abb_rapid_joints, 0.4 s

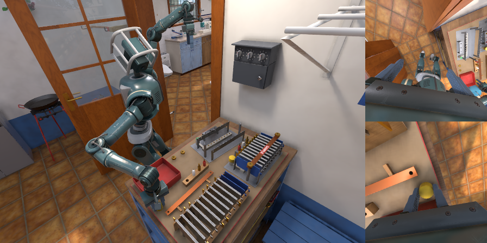R joints 105 138 -106 101 -102 86 -151, 77 -639 931, 0 0 -100, -90 -44 0, 34. L joints 160 9 -135 55 -23 115 -148, 396 131 1448, 0 0 -100, 0 -100 0, 110. Torso joints 451. Base. Camera 193 -1086 1683, 7 82 -57, 99 -14 -9
T_ROB_R: MoveAbsJ [105.5,137.9,-106.5,100.8,-102.2,86.1,-150.9], vmax, fine, tool0;
T_ROB_R: g_MoveTo 34.0;
T_ROB_L: MoveAbsJ [160.0,9.3,-134.6,54.7,-22.7,115.3,-147.7], vmax, fine, tool0;
T_ROB_L: g_MoveTo 110.0;
Set_torso [451.0];
Set_base [0.0,0.0,0.0];

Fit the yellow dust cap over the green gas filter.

T_ROB_R: MoveAbsJ [103.3,137.9,-101.2,104.3,-100.0,90.0,-148.6], vmax, fine, tool0;
T_ROB_R: g_MoveTo 0.4;
Set_base [-0.2,0.0,0.0];
